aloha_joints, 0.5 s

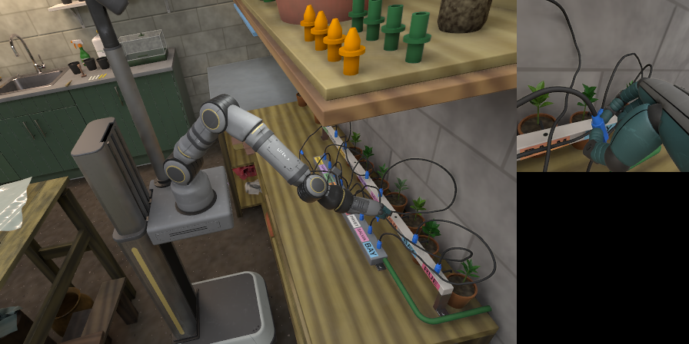R joints 28 36 -13 94 -67 -24 102, 585 -300 165, 57 23 -79, 62 -75 23, 3, tips 16 28 91, 15 49 92, 6 37 53. Torso joints 574. Base. Camera 238 -866 814, 5 80 -60, 98 -16 -13
[0.485, 0.622, -0.231, 1.640, -1.167, -0.415, 1.786, 0.04, 0.016, 0.028, 0.091, 0.015, 0.049, 0.092, 0.006, 0.037, 0.053, 0.574, 0.000, 0.000, 0.000]

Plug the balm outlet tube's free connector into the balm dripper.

[0.416, 0.765, -0.186, 1.587, -0.621, -0.460, 1.730, 0.00, 0.017, 0.046, 0.079, 0.019, 0.031, 0.079, 0.006, 0.037, 0.053, 0.574, 0.000, 0.000, 0.000]
